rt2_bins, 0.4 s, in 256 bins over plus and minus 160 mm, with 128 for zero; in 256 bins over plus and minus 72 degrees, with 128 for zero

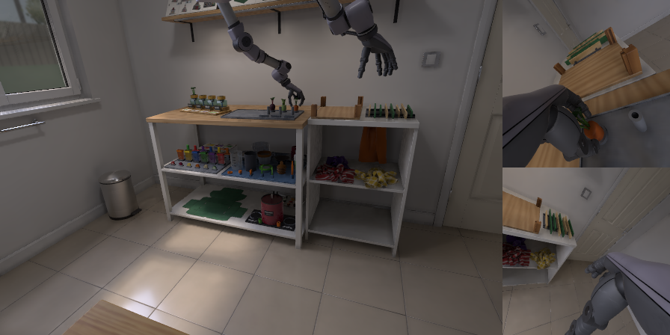R 354 -517 1131, 0 0 -100, 100 0 0, 96, tips 15 -12 123, 26 105 124, 5 106 125, -16 106 122, -40 102 103. L 528 195 919, 0 0 -100, -87 50 0, 38, tips 15 -20 124, 23 -73 125, 5 -73 125, -11 -40 66, -27 -37 60. Base. Camera -519 -1252 1206, 40 84 -37, 89 -45 -6

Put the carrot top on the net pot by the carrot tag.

0 128 128 128 128 128 128 0 128 128 128 128 128 128 128 128 128 128 128 128 128 128 128 128 128 124 128 128 128 191 128 124 128 128 133 128 128 133 128 128 128 128 128 128 128 128 128 128
